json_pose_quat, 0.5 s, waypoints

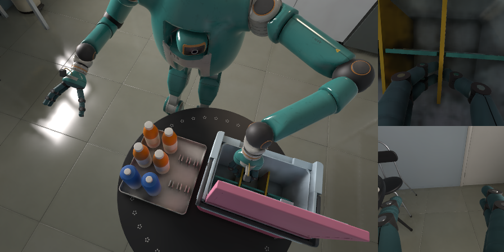R 466 -388 870, 94 -1 -35, -1 -100 -1, 126, tips 0 -75 146, 12 74 147, -12 74 147. L 504 326 857, 20 7 -98, 0 -100 -7, 3, tips 0 10 145, 12 -10 147, -12 -10 146. Base. Camera 755 187 1619, -44 -11 -89, -31 95 3
{"right": {"position": [0.466, -0.388, 0.870], "rotation": [0.002, -0.821, 0.009, -0.571], "gripper": 0.126, "thumb": [0.000, -0.075, 0.146], "index": [0.012, 0.074, 0.147], "middle": [-0.012, 0.074, 0.147]}, "left": {"position": [0.504, 0.326, 0.857], "rotation": [0.037, -0.994, 0.002, -0.102], "gripper": 0.003, "thumb": [0.000, 0.010, 0.145], "index": [0.012, -0.010, 0.147], "middle": [-0.012, -0.010, 0.146]}, "base": [0.000, 0.000, 0.000]}

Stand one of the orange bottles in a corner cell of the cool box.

{"right": {"position": [0.466, -0.387, 0.870]}, "left": {"position": [0.509, 0.310, 0.968], "rotation": [0.027, -0.992, 0.023, -0.125], "gripper": 0.040, "thumb": [0.000, 0.029, 0.146], "index": [0.012, -0.028, 0.146], "middle": [-0.012, -0.029, 0.147]}}
